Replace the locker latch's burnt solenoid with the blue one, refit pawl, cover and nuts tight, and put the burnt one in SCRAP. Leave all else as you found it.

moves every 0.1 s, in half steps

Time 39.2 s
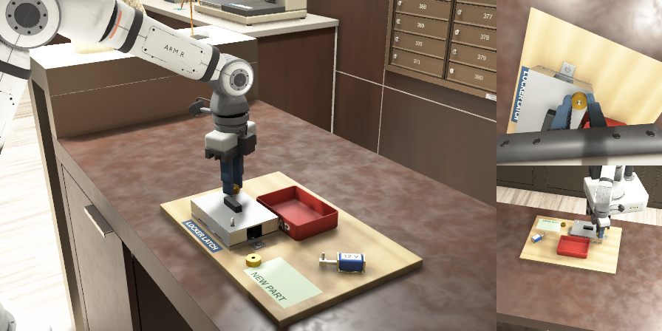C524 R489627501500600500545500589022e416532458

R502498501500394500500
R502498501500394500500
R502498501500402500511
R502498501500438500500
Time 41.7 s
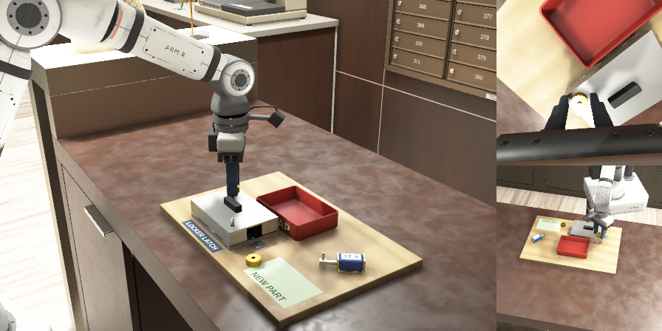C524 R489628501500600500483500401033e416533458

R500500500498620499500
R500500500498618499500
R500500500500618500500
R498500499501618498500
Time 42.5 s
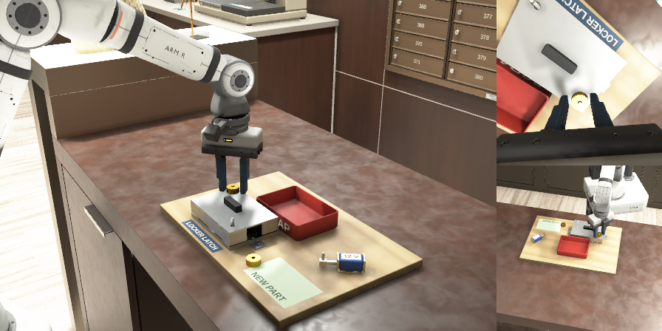C524 R489628501500600500408500539033e416533458

R500498500498610499467
R500500500500568500500
R500500500500524500500
hold
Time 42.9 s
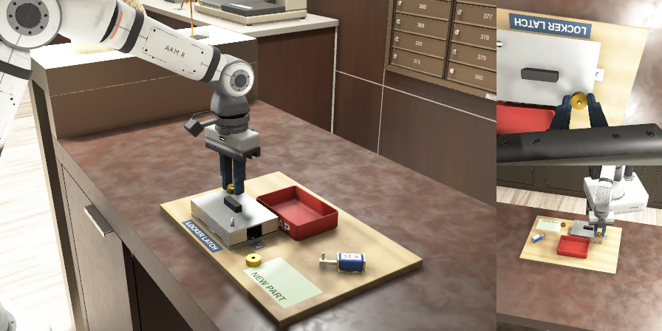C524 R489628501500600500431500573024e416533458

hold
hold
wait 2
R500498500500450500500
R500498500500400500500
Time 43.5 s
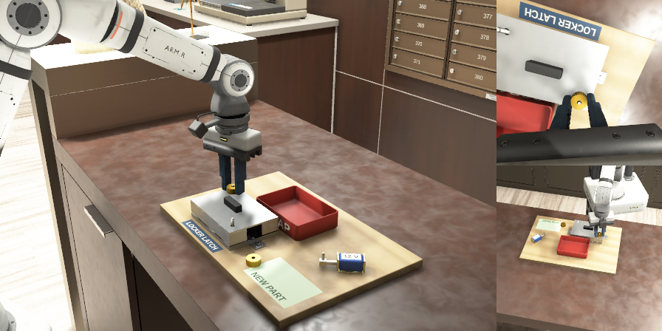C524 R489628501500600500415500553023e416533458

R500498500502384501500
R501498498502382501500
R501498498502382501500
R501498498500382500500
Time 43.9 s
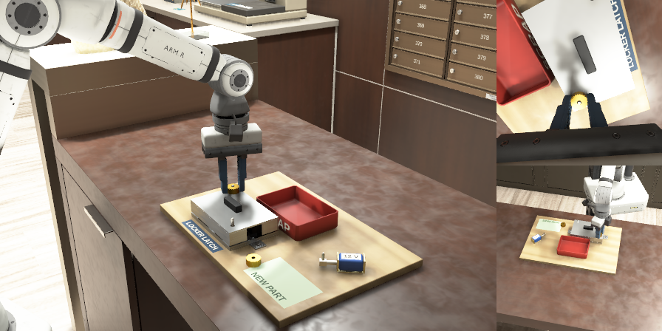C524 R489628501500600500406500467023e416532458

R501498498500380500500
R501498498499380502500
R502498499499382502500
R502498499500382500500
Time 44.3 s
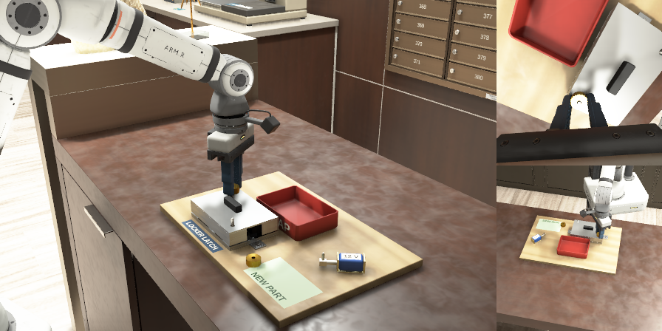C524 R489628501500600500467500406023e416533458

R502498499500382500500
R502498501500382500500
R502498501500382500500
R502498501500380500500
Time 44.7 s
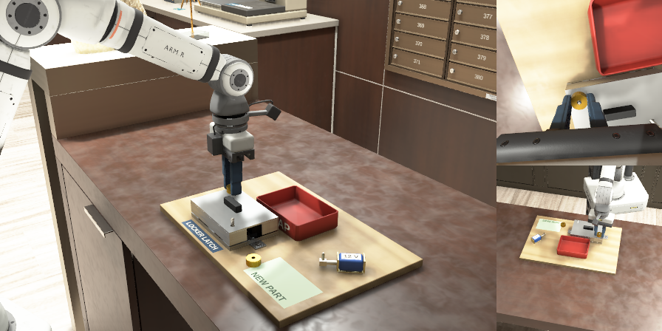C524 R489628501500600499553500415023e416533458

R502498501502380501500
R502498501502382501500
R502498501500382500500
R502498501500382500500
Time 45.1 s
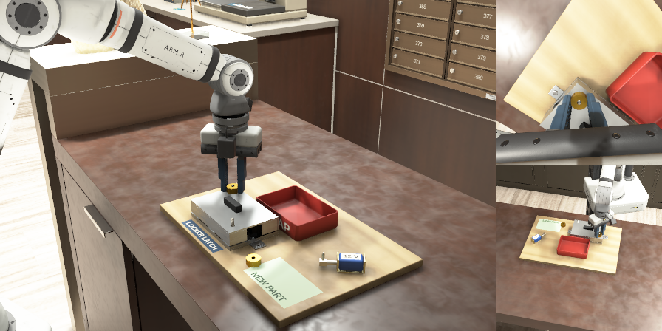C524 R489628501500600499599500489023e416532458

R502498501502382501500
R502498501502380501500
R502498501500380500500
R500498500500382500500
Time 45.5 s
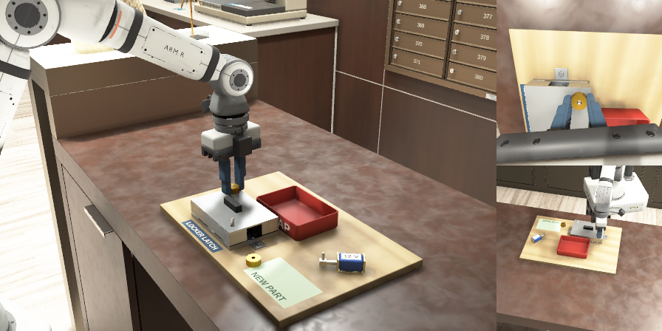C524 R489628501500600500571500571022e416532458

R500498500500382500500
R500498500500380500500
R500498500502380501500
R500498500502390501511
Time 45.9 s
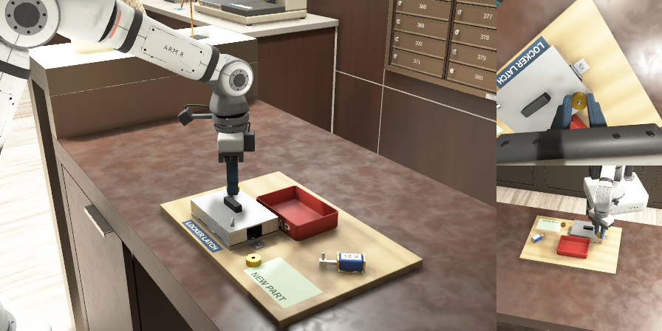C524 R489628501501600500489500599022e415532458

R500498500500432500500
R500498500500476500500
hold
hold
hold
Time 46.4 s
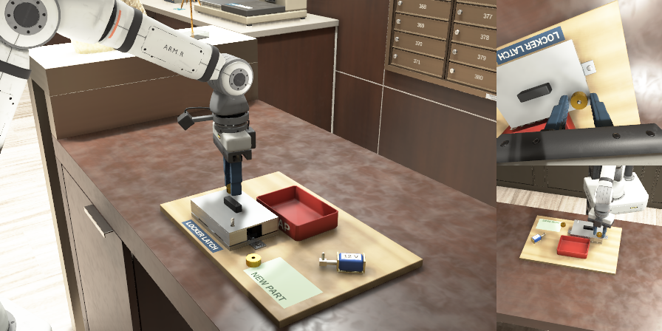C524 R489627501501600500470500595033e415532458

R500500500499550502500
R500500500499600502500
R500500500500618500500
R500500500501618498500
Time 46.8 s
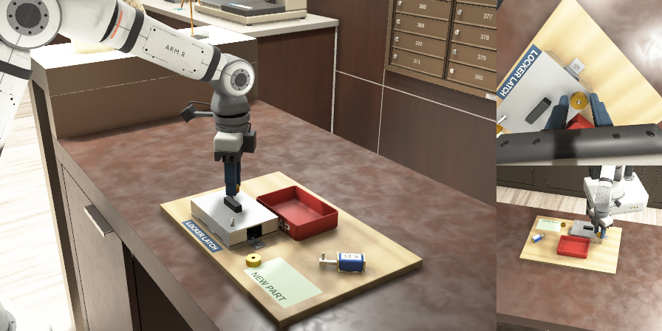C524 R489627501500600500528500596033e416532458

R500500500500618500500
R500500500500618500500
R500498500498618499500
R498498499498618499500
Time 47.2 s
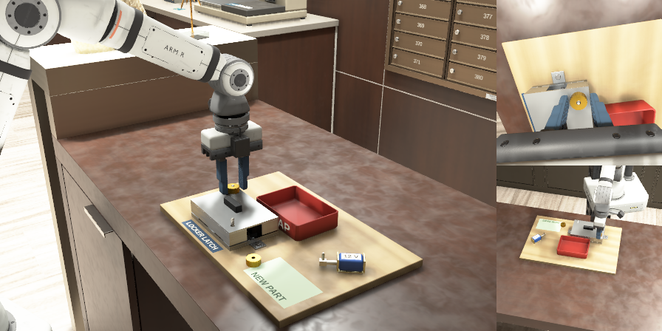C524 R489627501500600500592500538033e416532458

R500500500500620500500
R500500500500620500500
R500500500500618500500
R500500500500618500500
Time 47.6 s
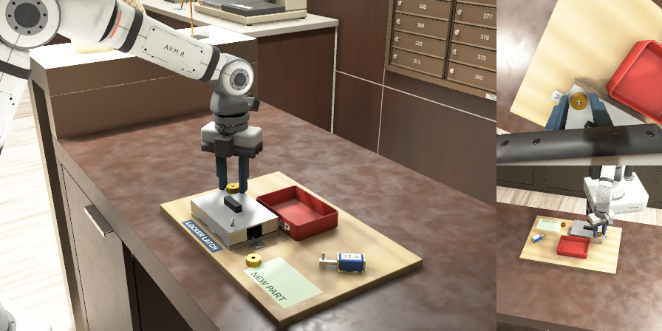C524 R489627501500600500587500452033e416532458

R501500498500618500500
R500500500500618500500
R500500500498620499500
R500498500498620499500
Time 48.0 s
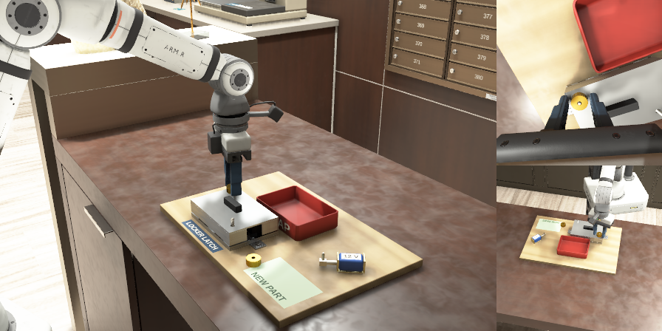C524 R489627501500600500516500401033e416533458

R500498500500618500500
R498500499501618498500
R500500500500618500500
R500500500500618500500
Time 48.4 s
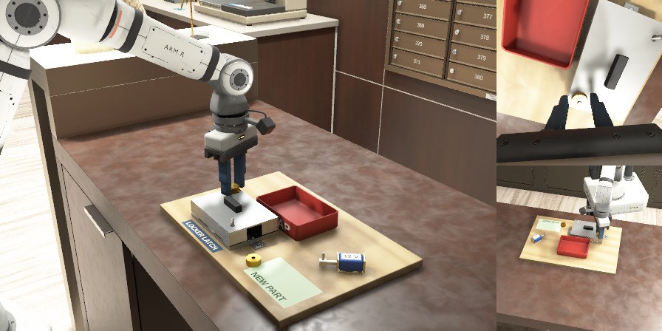C524 R489627501500600500433500425033e416533458

R500500500500618500500
R498500499500620500500
R500498500498620499500
R500500500498618499500
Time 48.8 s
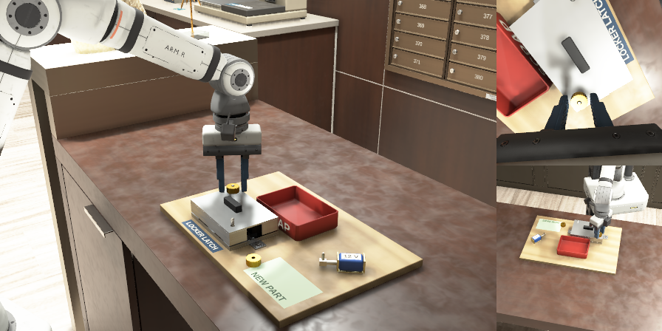C524 R489627501499600500400499506033e416533458

R500500500501618498500
R500500500501610498467
R500498500500568500500
R500500500500524500500
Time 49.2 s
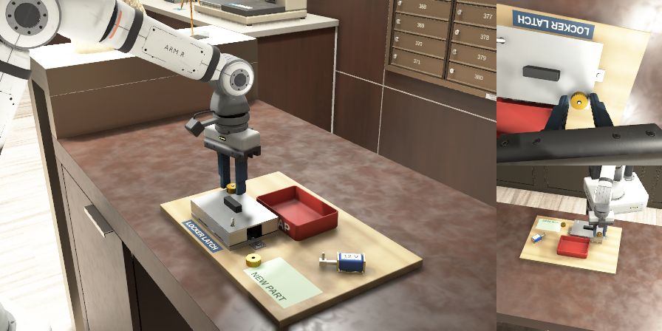C524 R489627501500600500430500571031e416532458

hold
hold
hold
hold
hold
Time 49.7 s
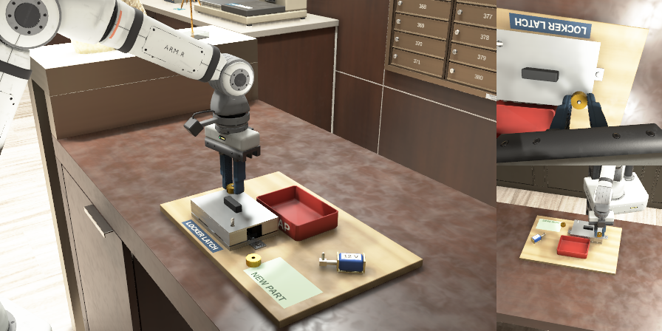C524 R489627501500600501431500573023e416532458

R500500500500450500500
R500500500500400500500
R501500498500384500500
R501500498500382500500
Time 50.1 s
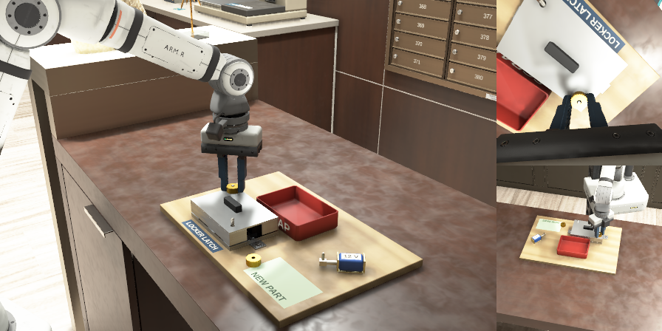C524 R489627501500600500401500511023e416532458

R501500498500382500500
R501500498500382500500
R501500498500382500500
R502500499500380500500
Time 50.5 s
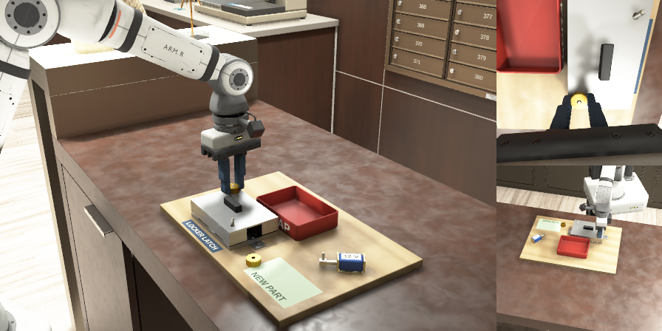C524 R489627501500600500429500430023e416532458

R502500499500380500500
R502500499500382500500
R502500499500382500500
R502498499500382500500
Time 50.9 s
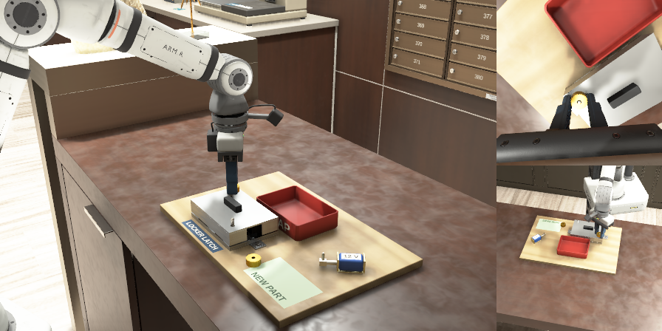C524 R489627501500600500511500401023e415532457

R502498501500382500500
R502498501500382500500
R502498501500380500500
R502498501500380500500
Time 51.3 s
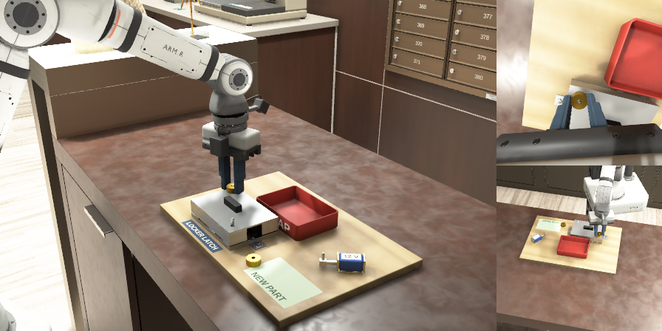C524 R489627501500600500585500447023e415532457

R501498502500382500500
R501498502500382500500
R501498502499382502500
R501498502501380502500
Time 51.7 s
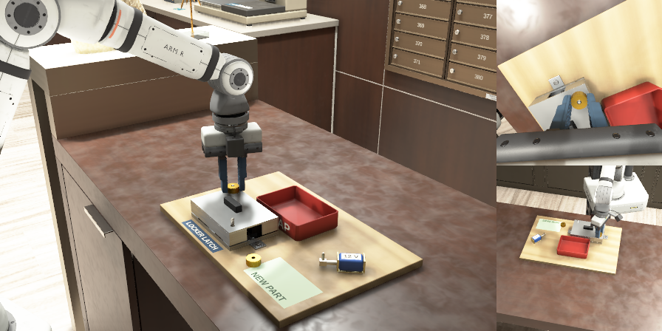C524 R489627501500600499595500533023e416532458

R501498502502380501500
R499498502502382501500
R499498502502382501500
R499498502502382501500
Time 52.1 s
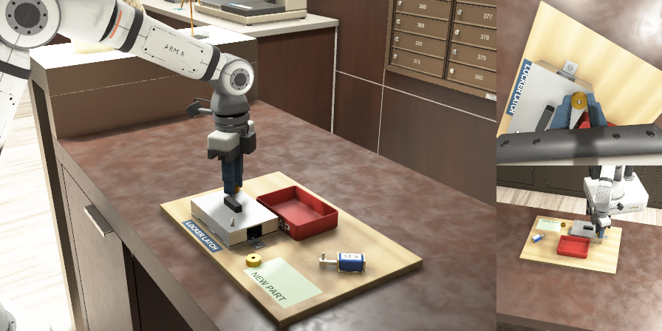C524 R489627501500600500533500594023e416532458

R499498502500382500500
R500498500500388500510
R500498500502430501500
R500498500500476500500
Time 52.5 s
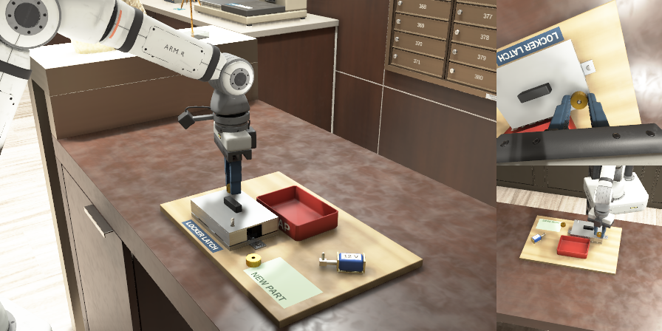C524 R489627501500600500470500595030e416532458

hold
hold
hold
R498500499500550500500
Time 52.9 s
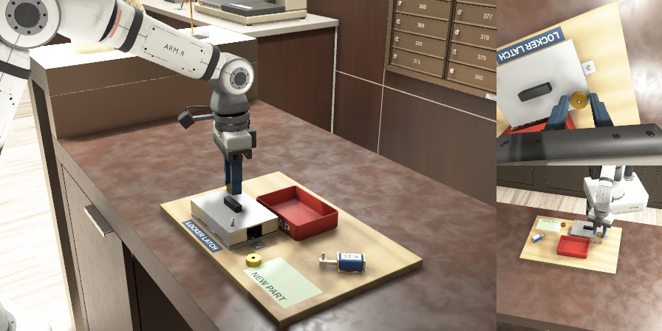C524 R489627501500600500475500597033e416532458

R498500499500600500500
R500500500500616500500
R500500500500618500500
R500500500500620500500
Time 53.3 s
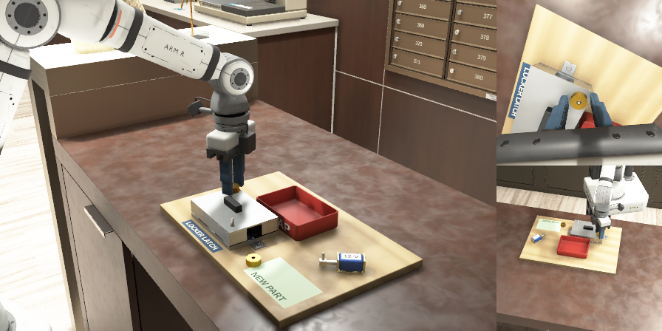C524 R489627501500600500558500581033e416532458

R500500500500618500500
R500500500500618500500
R500500500498618499500
R501498498498618499500
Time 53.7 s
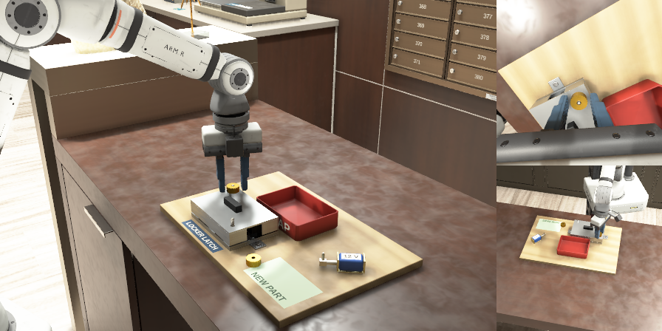C524 R489627501500600500600500506033e416532458

R500500500500620500500
R500500500500620500500
R500500500498618499500
R500500500498618499500
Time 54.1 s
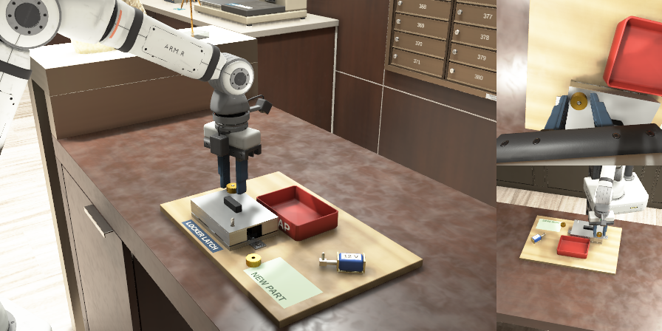C524 R489627501500600500567500425033e416532458

R500500500500618500500
R500498500501618498500
R500498500501618498500
R498500499500618500500
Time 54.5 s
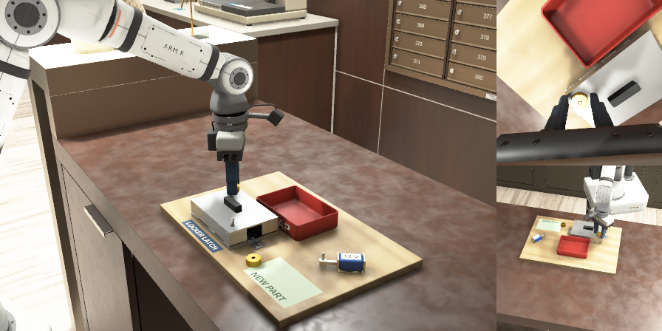C524 R489627501500600500483500401033e415532458

R501500498500620500500
R500500500500620500500
R500498500500618500500
R500500500500618500500
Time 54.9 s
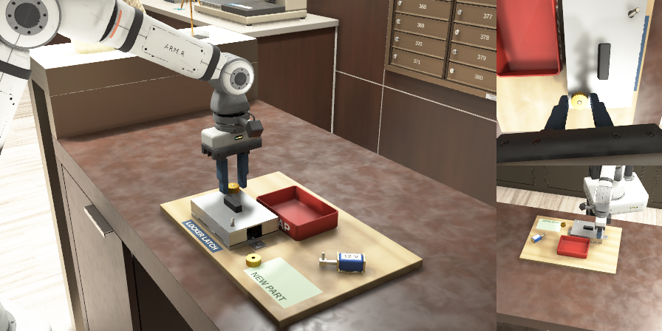C524 R489627501500600500412500452033e416532458

R500500500500618500500
R500500500498618499500
R500500500498618499500
R500500500500618500500
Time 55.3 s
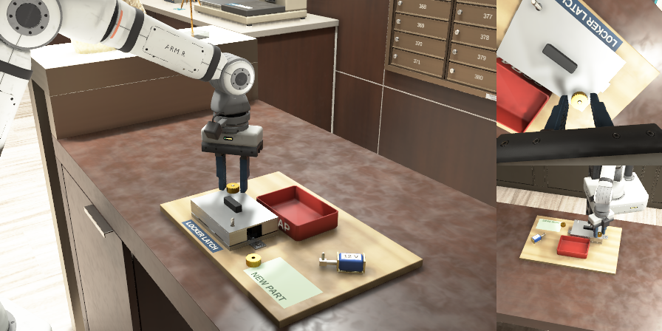C524 R489627501499600500407499538033e416533458

R500498500501610498467
R500498500501570498500
hold
R500500500500504500500
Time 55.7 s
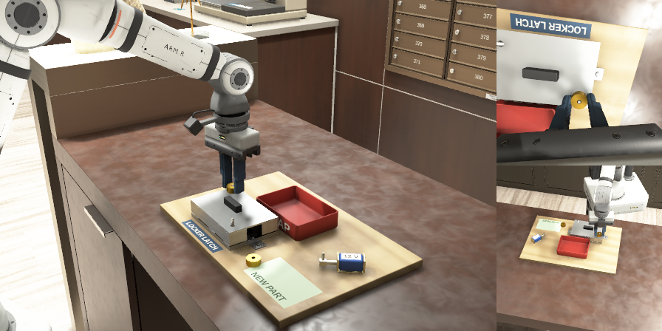C524 R489627501500600501431500573024e416532457

hold
hold
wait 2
R500500500500450500500
R500500500500400500500
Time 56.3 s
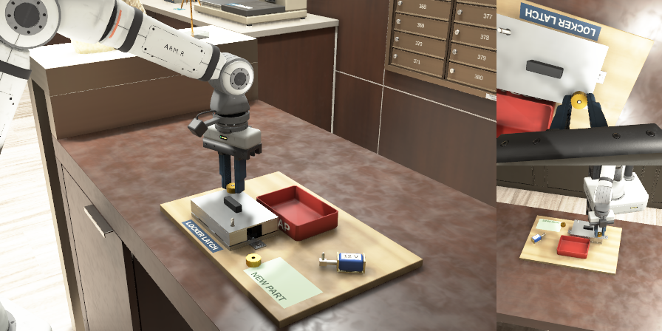C524 R489627501500600500415500553023e416532458

R501500498499382502500
R501500498499382502500
R501500498500382500500
R501500498500382500500
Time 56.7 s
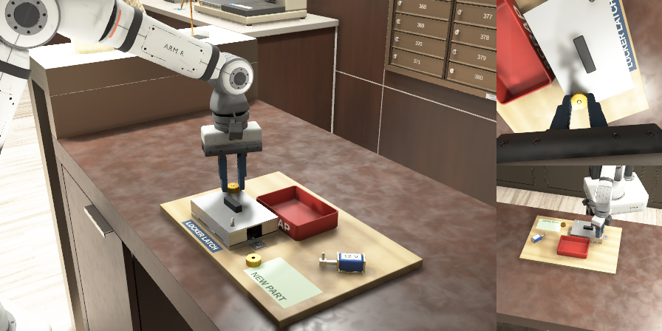C524 R489627501500600500406500467023e416532458

R501500498500380500500
R502500499499380502500
R502500499499382502500
R502500499500382500500
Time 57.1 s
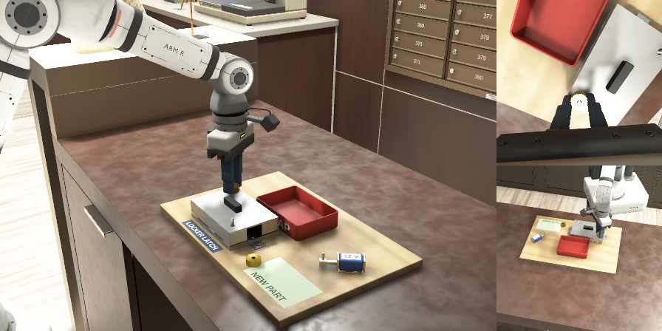C524 R489627501500600500467500406023e416532458

R502500499500382500500
R502500501500382500500
R502500501500380500500
R502500501502380501500
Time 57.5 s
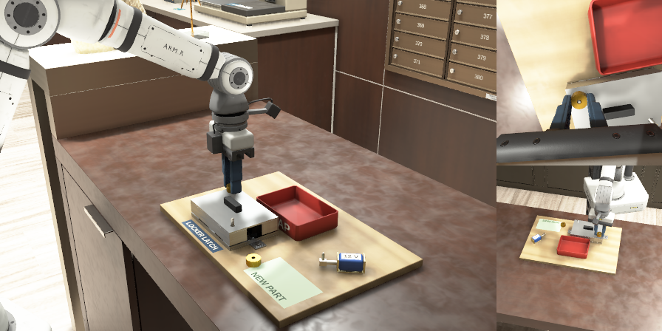C524 R489627501500600499553499416023e415532458

R502500501502382501500
R502500501502382501500
R502500501500382500500
R501500502500382500500
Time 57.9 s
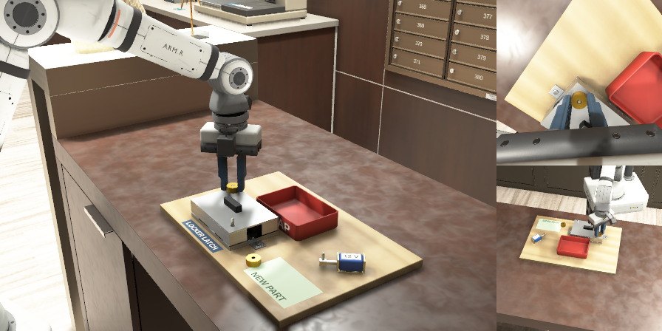C524 R489627501501600500599499488023e415532457

R501500502502380501500
R501500502502380501500
R499500502499382502500
R499500502500382500500
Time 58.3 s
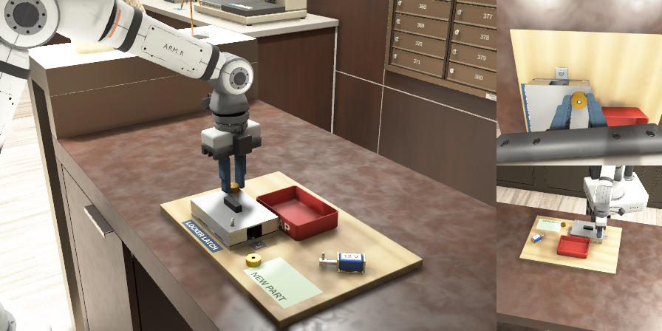C524 R489627501500600500571500571023e415532457

R499500502502382501500
R499500502499380502500
R499500502500380500500
R500500500502390501510
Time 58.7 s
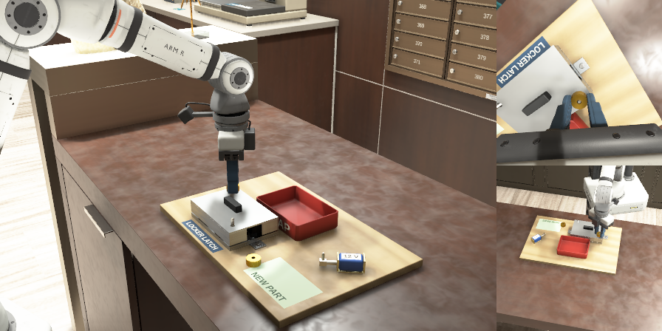C524 R489627501500600500489500599023e415532458

R500500500500432500500
R500500500500476500500
hold
hold
hold
